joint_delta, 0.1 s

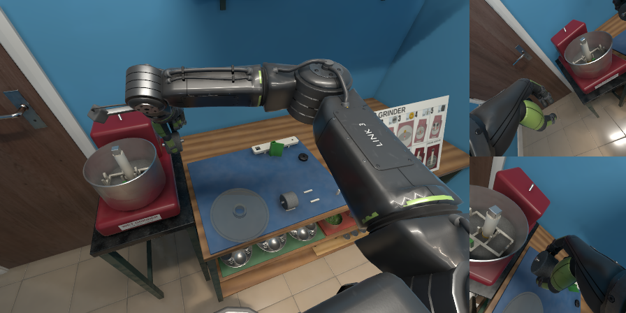R joints 99 14 -92 88 63 -89 74, 548 -15 267, -5 -13 -99, 100 -5 -4, 49, tips 16 15 125, 24 79 125, 6 79 125, -10 42 56, -22 41 51. L joints 37 92 -14 129 84 -78 39, 382 357 324, -1 -1 -100, -100 1 1, 21, tips 15 -29 125, 24 -64 125, 6 -65 125, -10 -40 66, -22 -39 59. Torso joints 415. Base. Head -21 45. Camera 99 -26 626, 66 -25 -71, -35 -94 0

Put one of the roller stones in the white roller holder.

R513407509379506501475486t502536489i499481496m499480494r500501500l500500500 L501500501500501499500501t500500500m500499500r500500500l501500500 B500500500 E501500
